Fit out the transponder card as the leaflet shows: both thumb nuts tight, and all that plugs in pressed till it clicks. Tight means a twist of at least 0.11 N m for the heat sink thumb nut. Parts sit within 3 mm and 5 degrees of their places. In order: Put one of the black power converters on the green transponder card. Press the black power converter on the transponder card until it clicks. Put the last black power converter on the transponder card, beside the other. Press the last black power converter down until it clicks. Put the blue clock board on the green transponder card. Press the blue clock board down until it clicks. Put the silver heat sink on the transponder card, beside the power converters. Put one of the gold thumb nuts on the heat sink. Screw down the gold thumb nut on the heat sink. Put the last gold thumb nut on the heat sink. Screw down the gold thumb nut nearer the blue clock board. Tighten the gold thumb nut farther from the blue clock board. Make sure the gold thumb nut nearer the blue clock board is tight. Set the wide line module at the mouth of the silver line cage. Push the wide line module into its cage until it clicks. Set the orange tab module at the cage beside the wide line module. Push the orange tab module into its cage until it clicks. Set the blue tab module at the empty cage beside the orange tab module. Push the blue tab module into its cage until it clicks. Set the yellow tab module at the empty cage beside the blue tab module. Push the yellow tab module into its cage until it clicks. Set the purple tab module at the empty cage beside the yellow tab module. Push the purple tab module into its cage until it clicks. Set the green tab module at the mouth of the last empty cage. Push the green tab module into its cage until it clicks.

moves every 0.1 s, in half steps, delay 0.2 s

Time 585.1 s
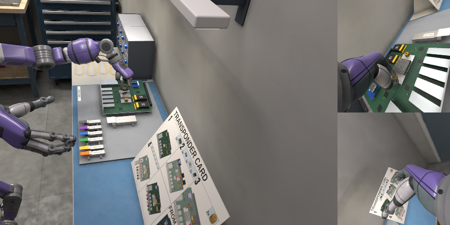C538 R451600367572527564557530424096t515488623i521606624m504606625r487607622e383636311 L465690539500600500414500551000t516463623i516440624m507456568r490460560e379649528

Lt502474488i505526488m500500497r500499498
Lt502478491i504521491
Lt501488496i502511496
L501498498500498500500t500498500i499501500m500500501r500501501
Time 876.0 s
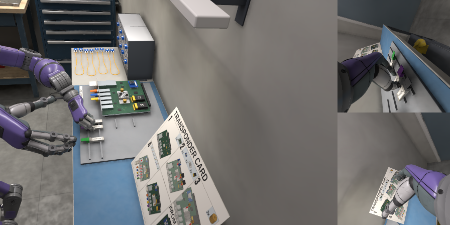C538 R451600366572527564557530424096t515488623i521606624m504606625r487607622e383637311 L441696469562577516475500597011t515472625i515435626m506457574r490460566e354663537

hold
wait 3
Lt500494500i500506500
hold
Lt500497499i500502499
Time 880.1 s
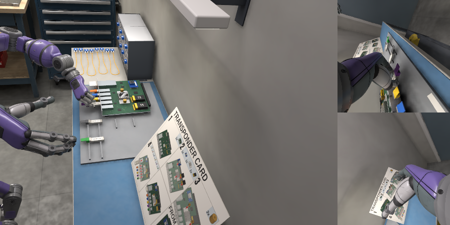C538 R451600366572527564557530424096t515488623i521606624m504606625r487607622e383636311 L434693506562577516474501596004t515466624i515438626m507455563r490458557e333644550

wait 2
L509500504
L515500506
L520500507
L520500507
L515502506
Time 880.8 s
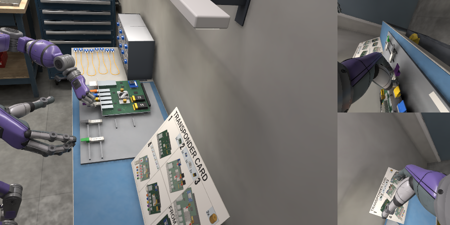C538 R451600366572527564557530424096t515488623i521606624m504606625r487607622e383637311 L436693507562577516474500596004t515466624i515438626m507455563r490458557e335645549

L511502505
L511502505
hold
Lt499488497r500499499
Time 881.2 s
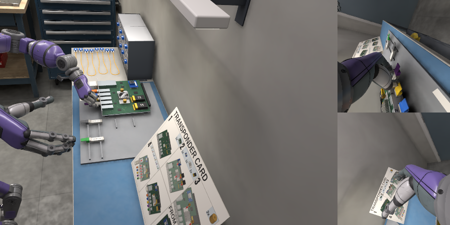C538 R451599366572526564557530424096t515488623i521606624m504606625r487607622e383637311 L437693507561577516474500596004t517466624i515439626m507455563r490458557e336646549

hold
Lt499491497i502511496
Lt500497499i501504499r500501500
Lt500500499i500499500r500501501
Lt500502500
Li499498500
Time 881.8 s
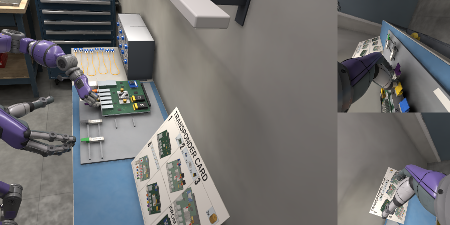C538 R451600366572526564557530424096t515488623i521606624m504606625r487607622e383637311 L438693507561577517474500596005t518466624i516437626m507455563r490458556e336646549

Lt498504500
hold
Lt497505500i500499500
Lt496505501
L505504503t496506501
hold
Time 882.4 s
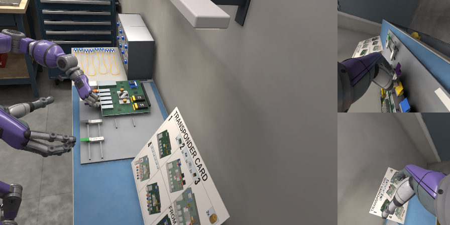C538 R451600366572526564557530424096t515488623i521606624m504606625r487607622e383637311 L438693507561577517473500596007t519467623i515435626m507455563r490458557e336646549

Lt495506501
Lt495507501
L504498505t494507501
L505490506t494507501
L505474506t494508501
L505462503
L500466500t498504500m500500501r500500501e502482504
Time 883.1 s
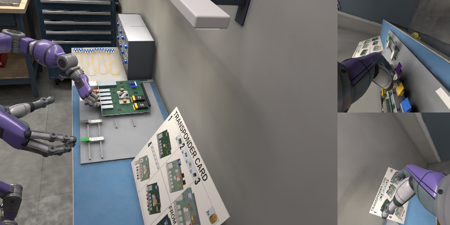C538 R451600366572527564557530424096t515488623i521606624m504606625r487607622e383636311 L438690508561577517473500596010t515470624i515435626m507455563r490458557e336645549

L500472500
Lt501497500m500501505r500501504
L500496497t502497500r500501505
Lr500502506
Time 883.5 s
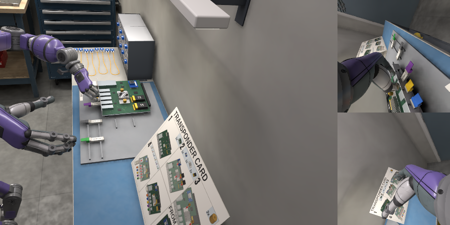C538 R451600366572527564557530424096t515488623i521606624m504606625r487607622e383637311 L438685508562577517474500596014t514474624i515435626m507456565r490458558e336643550

Lm500502504r500501505
L500500500m499499504
Lt500504501i500494501m499499507
Lt499516502i501482502m499498521
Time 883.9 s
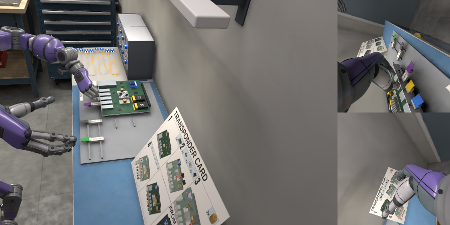C538 R451600366572527564557530424096t515488623i521606624m504606625r487607622e383637311 L438684507562577516474500596011t515472624i515434626m507458570r490460565e336643550

Lt500530501i504470500m498473546r500500501
Lt500534498i508468497m499448547
Lt501526497i506477497m501448531
Lt500514497i505489498m502463508
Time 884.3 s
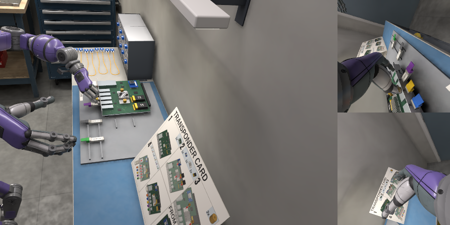C538 R451600366572527564557530424096t515488623i521606624m504606625r487607622e383637311 L438684507562577516474501596064t515499626i519405627m504434617r490460566e336643550

Lm502481500
hold
hold
Lm500499500
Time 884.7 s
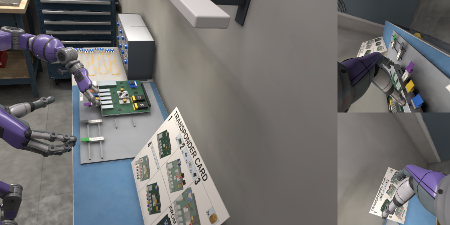C538 R451600366572527564557530424096t515488623i521606624m504606625r487607622e383637311 L438684507562577516474501596096t515512623i524394624m507395625r490460566e336643550

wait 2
L501498498498486506500t500494501i500504501m500505500
L500496497495472511500i500505501m500506500
L499494494488458516500t500495501i500505500m500506500
L496496495483444520500t500487503i500506502m500505501r500500499
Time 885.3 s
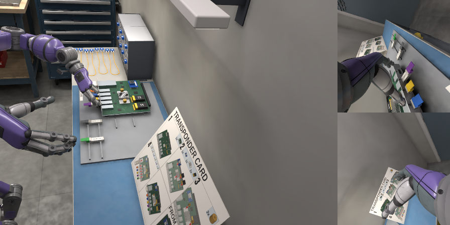C538 R451600366572527564557530424096t515488623i521606624m504606625r487607622e383637311 L438684507558579520467501594096t515509624i524397625m507396625r490460566e337643550

L496496495481438521500t500499500i500501500m500501500r500501500
L496498495477438518500r500500501
L497498498477438515500i500500499r500500501
L496498499475436511500t500503500i500497498
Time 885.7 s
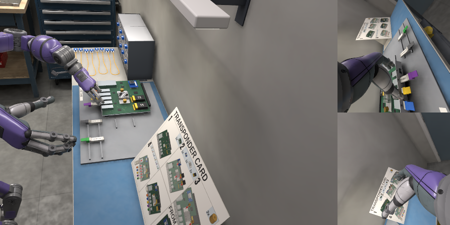C538 R451600366572527564557530424096t515488623i521606624m504606625r487607622e383637311 L437684507536589529432504573085t515502625i524402627m507401625r490460566e341646548

L494500498474438509500i500496498
L494500498471438506500i500496498
L494502498473442503500i500496498
L493502500473444500500i501496498
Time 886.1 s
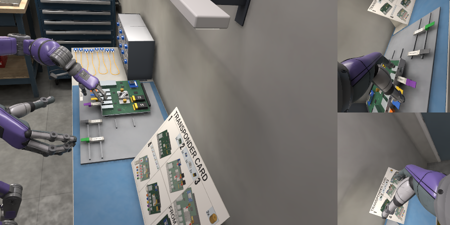C538 R451600366572527564557530424096t515488623i521606624m504606625r487607622e383637311 L435684506515596523406507533089t515507625i523405627m507400625r490460567e344650546

L493502500475448497500i501496498e505512493
L494502498479452495500i501496498
L496506499485462497500i500496498
L497512500488472496500i500495498
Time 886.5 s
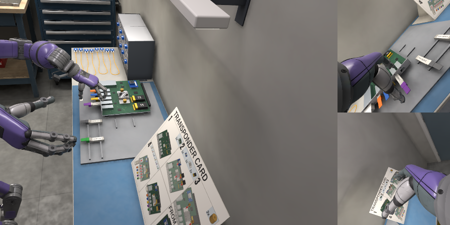C538 R451600366572527564557530424096t515488623i521606624m504606625r487607622e383637311 L433684506509599508401510491089t515506625i524405627m507400625r490460567e345654545

L499520502492484497500i500495498
L498528499
L500526500
L500518500
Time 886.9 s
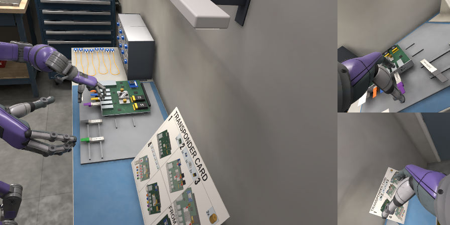C538 R451600366572527564557530424096t515488623i521606624m504606625r487607622e383637311 L433688506511599502404511473089t515506625i523405627m507400625r490460567e345657543

hold
Li501494497
Li501494497
Li501494496
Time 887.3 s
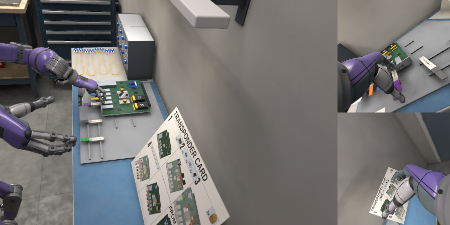C538 R451600366572527564557530424096t515488623i521606624m504606625r487607622e383637311 L433691505511599502404511473089t515506625i523403627m507400625r490460567e344658543

Li500497497
Li500500499
hold
Li500501501
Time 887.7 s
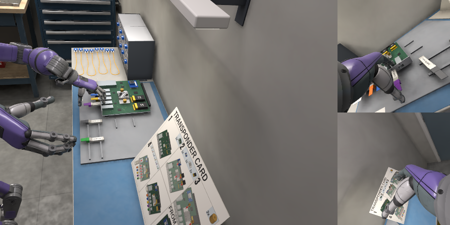C538 R451600366572527564557530424096t515488623i521606624m504606625r487607622e383637311 L433691505511599502404511473091t515506625i524400624m507400625r490460567e344658543

Lt500498499i500505500m500503500
L502502501501498498500t500493500i500511500m500509500
L502502501502498497500t500489500i500513500m500513500
Lt500488500i500513500m500512500
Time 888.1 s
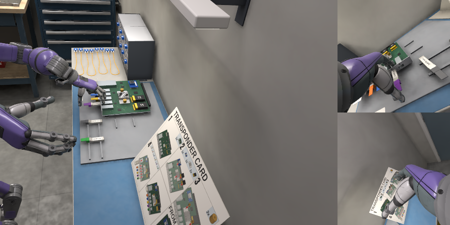C538 R451600366572527564557530424096t515488623i521606624m504606625r487607622e383637311 L433691506511599503405511472084t515503624i524406625m507404625r490460567e344658543

Lt500493500i500500501
L498502499t500487501i499509501m500507500r500500498
Lt502464496i498521499m499518497r500500497
L500502500t505442484i498534495m499530493r500500497
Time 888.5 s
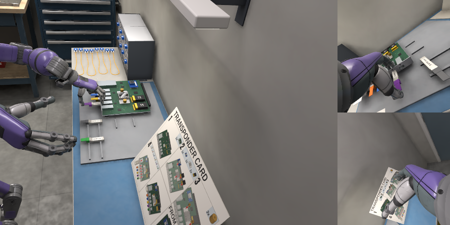C538 R451600366572527564557530424096t515488623i521606624m504606625r487607622e383637311 L433691506512599504405513472071t515496625i524410626m507410625r490460566e344658543

L504502501t506439479i497537493m499534491r500500497
L504500501500500503500t506443475i497542489m499538488r500500497
L506500502t506442473m499538488r500500497
Lt506441472m499537488r500500497
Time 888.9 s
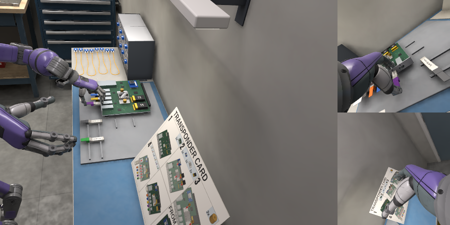C538 R451600366572527564557530424096t515488623i521606624m504606625r487607622e383637311 L434691506512599504405513472058t515487625i523414626m506414625r490460562e345658542

Lt506444477i497534492m499530491r500499497
Lt500495499i500505500m500505501r500500506
Lt500494499i500506500m500506501r500501506
Lt500493499i500507500m500507501r500500506
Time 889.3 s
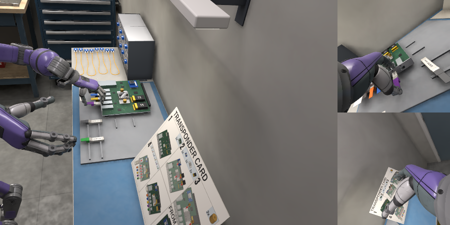C538 R451600366572527564557530424096t515488623i521606624m504606625r487607622e383637311 L434691506512599504405513472058t515490625i523417625m506417625r490460560e345658542

L500502500t500490499i500508499m500508500
Lt500488499i500509499m499509499
Lt500487499i499510499m499509499
Lt500485499i499510499m499510499
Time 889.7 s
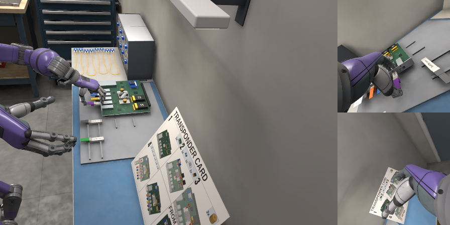C538 R451600366572527564557530424096t515488623i521606624m504606625r487607622e383637311 L435690506512599504405513472060t515492624i524418625m506418625r490460566e345658542

Lt500483499i499511499m500511499
Lt500482498
Lt501481498i499512499m500512499
Lt501479498i499513499m499513499
Lt501478498
Lt501477497i499514498m499514498
Lt501475497
Lt501474497i499515498m499515498
Lt501472497i499515498m499516498
Lt501471496i499516497m499516497
Lt501470496i499517498m500517497
Lt501469495i499517497
Lt502467495i498518498m499518497
Lt502466494i498518497m499519496
Li498519497
Lt502465494m499520496
Li498520497
Lt502465493i498520496m499521495
Lt501464493i499521496
Lm500522495
Lt502464492i499522496m500522495
Lt502463492m500523495
hold
Lt501471495i498514498m499515497
Lt500477498i498507500m499508498
L497502498498502503500t500478498i498505500m499506498
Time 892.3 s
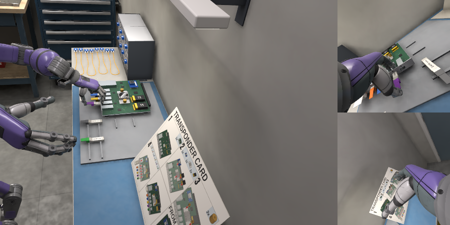C538 R451600366572527564557530424096t515488623i521606624m504606625r487607622e383637311 L435690506512599505405513472058t515492624i524419625m507418625r490460566e345658542

L497502498497502505500t500480499i498504500m499504499
L498502499498500506500t500482499i499503500m499503499
Lt500485499i499502500m500503499
Lt501487499i499502500m500502500
Lt501490499i500501500m500501500
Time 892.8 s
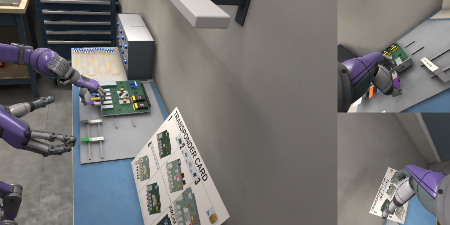C538 R451600366572527564557530424096t515488623i521606624m504606625r487607622e383637311 L434690506510599504405511472060t514489625i523415626m505414625r490460566e346658542

L502502501499500502500t501492500i500500501m501500501
Lt501494500i500499500m501499500
L503502502t501496500i500499500m501499501
Lt501498500i500498500m501498501
Lt501500500i501497500m500497501
Lt500501500i501497500m500496501
Lt500502500i501497500m500495501
Lt500503500m500495501
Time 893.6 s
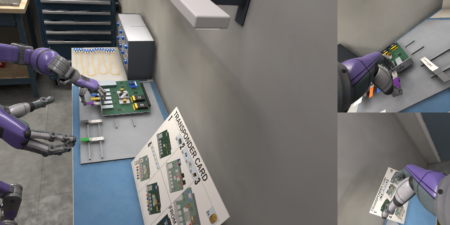C538 R451600366572527564557530424096t515488623i521606624m504606625r487607622e383637311 L434690506510599503405510472065t515491625i523410626m506412625r490460566e346658542

Lt500504499m500495500
Lt500505499m500495500
Lt500496500i500503500m500506500
L503504502500502497500t500490500i500509499m500512500
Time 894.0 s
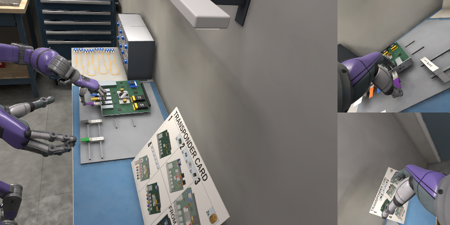C538 R451600366572527564557530424096t515488623i521606624m504606625r487607622e383637311 L434690506510599503405510472072t515494625i524408626m506408625r490460566e346658542

Lt500489500i500509499
Lt500501500i500510500m500511500
Lt500494500i499500500m500501500
Lt501472496i499510500m499510498r500500498
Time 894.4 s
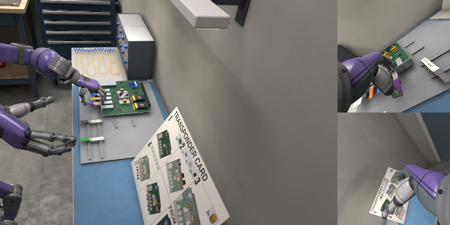C538 R451600366572526564557530424096t515488623i521606624m504606625r487607622e383637311 L435690506511599503404512473063t515493625i524415625m507415625r490460566e345658542

Lt504448485i498521497m499520495r500500497
Lt507435473i498531494m499529491r500500497
Lt507438473i498532493m499530490r500500497
Lt506451475i497538489m499536487r500500497
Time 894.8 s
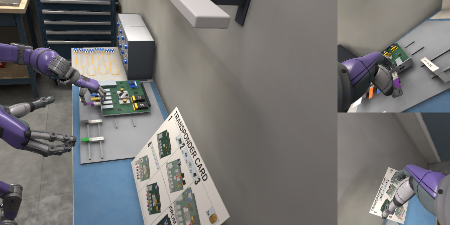C538 R451600366572526564557530424096t515488623i521606624m504606625r487607622e383637311 L435690506511599503404512473051t515483624i523417625m506417625r490460564e345658542

Lt498524504i500502500m500502501r500500504
Lt496544514i501491501m501491503
Lt496548514i502487502m501487504r500500504
Lt498531505m501493501
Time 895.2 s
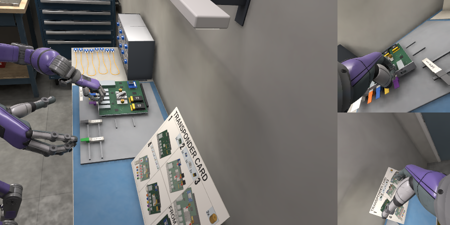C538 R451600367572527564557530424096t515488623i521606624m504606625r487607622e383637311 L435690507511599503404512473010t517456618i523431624m506430624r490460564e345658542

Lt498529503i500498500m500499500
Lt498527501
Lt499526501i500501500
Lt500517500i500501500
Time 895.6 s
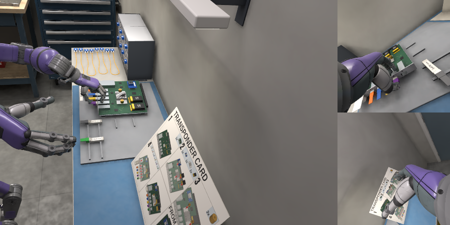C538 R451600366572527564557530424096t515488623i521606624m504606625r487607622e383637311 L435689506512599503404512473042t515477623i524421625m507421626r490460566e346658542

Lt501494500
Lt501486500
Lt500487500
Lt500493500m500501501
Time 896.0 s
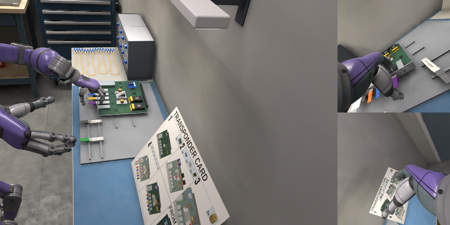C538 R451600366572527564557530424096t515488623i521606624m504606625r487607622e383637311 L435690506511599503404512473058t515495624i524422625m506422625r490460566e345658542

Lt499500500i500497500m500497501
L500500500t500502500m500496501
L500496500
L502488501m500496501
